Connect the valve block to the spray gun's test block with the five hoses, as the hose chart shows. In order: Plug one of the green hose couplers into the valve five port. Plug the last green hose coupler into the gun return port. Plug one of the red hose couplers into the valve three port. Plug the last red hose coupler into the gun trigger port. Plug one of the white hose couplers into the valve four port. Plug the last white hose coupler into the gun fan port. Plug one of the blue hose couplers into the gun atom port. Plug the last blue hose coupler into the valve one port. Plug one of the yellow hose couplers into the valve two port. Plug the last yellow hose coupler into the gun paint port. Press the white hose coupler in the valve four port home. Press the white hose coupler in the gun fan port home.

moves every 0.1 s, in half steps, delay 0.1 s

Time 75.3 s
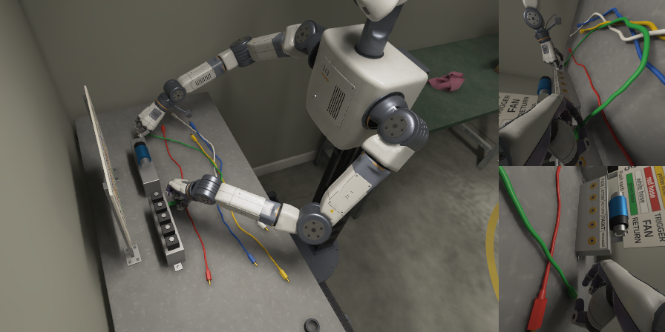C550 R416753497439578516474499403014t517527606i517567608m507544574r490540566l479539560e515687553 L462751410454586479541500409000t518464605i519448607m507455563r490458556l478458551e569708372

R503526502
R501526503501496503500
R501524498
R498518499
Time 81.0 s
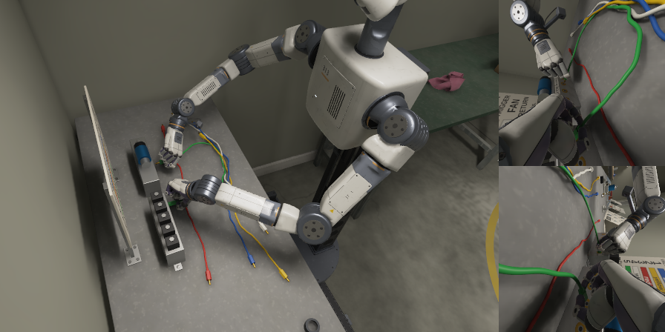C550 R444750454437572472541500409003t518534606i519557608m507545562r490543555l478542550e515693546 L462751410454586479541500409000t518464605i519448607m507455563r490458556l478458551e569708372

R490500497
R490502497
R491500495
R491500495498500499500
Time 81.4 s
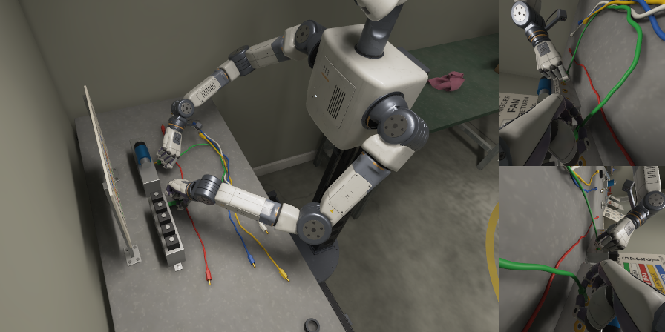C550 R442750454436572472539500408003t518534606i519558608m507545562r490543555l478542550e514693545 L462751410454586479541500409000t518464605i519448607m507455563r490458556l478458551e569708372

R490500497496500500500
R488500497494502499500
R486500496494502499500t500510494i501489494l501500501
R484500495505500503500t500512493i501487493e485490493
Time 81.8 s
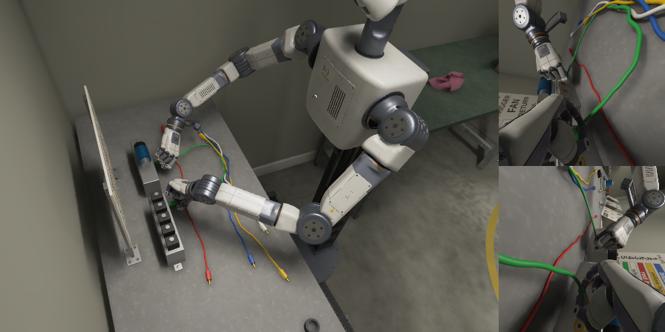C550 R441750453437572470539497408003t519534606i519558607m507545562r490543555l478542550e515694544 L462751410454586479541500409000t518464605i519448607m507455563r490458556l478458551e569708372

R484500495515500507500t500514492i502485492
R486498496505500503500t500516491i502484490
R493500496491500495500t501518490i498483489
R494500499492500498500i501481487
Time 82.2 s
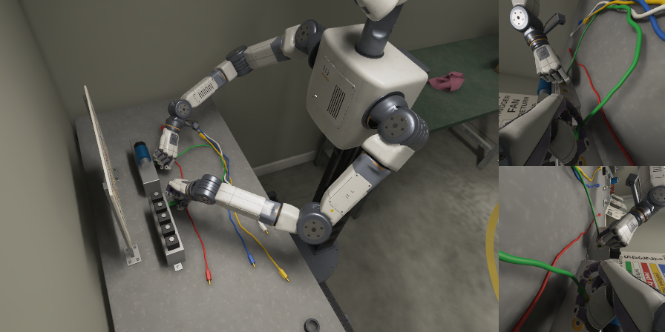C550 R440750453436572472540500408003t518534606i520558608m507545562r490543555l478542551e513693543 L462751410454586479541500409000t518464605i519448607m507455563r490458556l478458551e569708372

R497498501502502501500
Rt503518489
R497500501502500501500
R497500501
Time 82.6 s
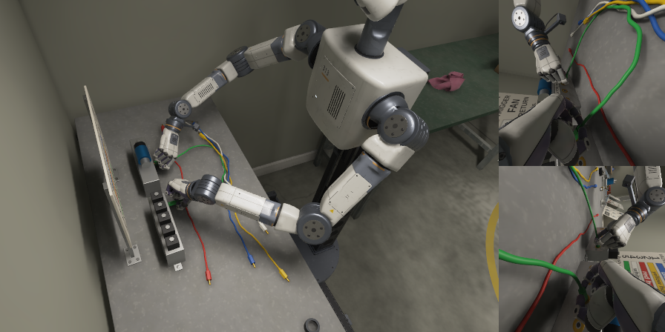C550 R440750452436572472539500408003t518534606i519558608m507545562r490543555l478542551e513693544 L462751410454586479541500409000t518464605i519448607m507455563r490458556l478458551e569708372

hold
hold
Rt501510495i501489494
Rt499500500i500499500
Rt500498500i500502500
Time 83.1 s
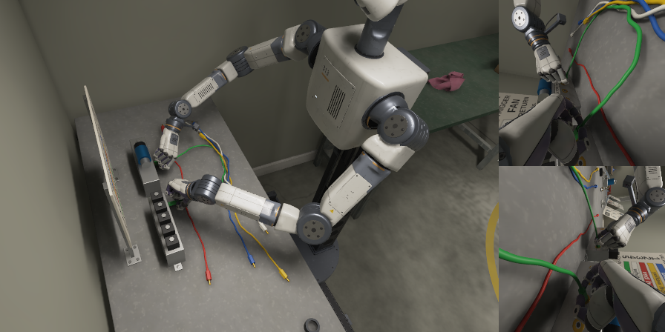C550 R440750452436572472540500408003t518534607i518558609m507545562r490543555l478542551e513693544 L462751410454586479541500409000t518464605i519448607m507455563r490458556l478458551e569708372

Rt500495500i500504500
Rt500495501i500504500
Rt500497500i500503500
Rt500501500i500503500m500499505r500499502l500500502
